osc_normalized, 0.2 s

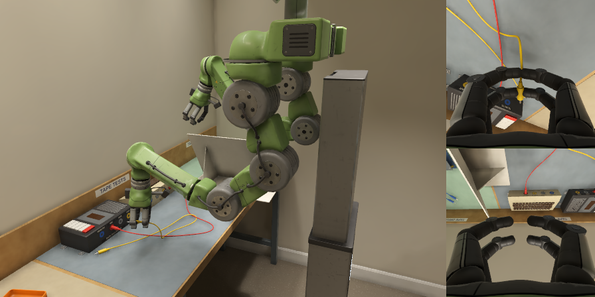R 502 -229 355, 42 -3 -91, 1 100 -3, 20, tips 18 -18 131, 18 18 131, -18 18 131, -18 -17 131. L 476 183 95, 13 -3 -99, -49 87 -9, 0, tips 18 6 129, 18 -5 129, -18 -10 129, -18 10 129. Base. Camera -179 914 660, 41 -86 -31, -91 -42 -2

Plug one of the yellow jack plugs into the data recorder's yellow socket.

[0.000, 0.000, 0.000, 0.000, 0.000, 0.000, 0.69, 0.000, 0.000, 0.000, 0.000, 0.000, 0.000, 0.000, 0.000, 0.000, 0.000, 0.000, 0.000, -0.015, -0.274, 0.065, 0.034, -0.107, -0.346, 1.00, 0.000, 0.000, 0.000, 0.000, 0.000, 0.000, 0.000, 0.000, 0.000, 0.000, 0.000, 0.000, 0.000, 0.000, 0.000]
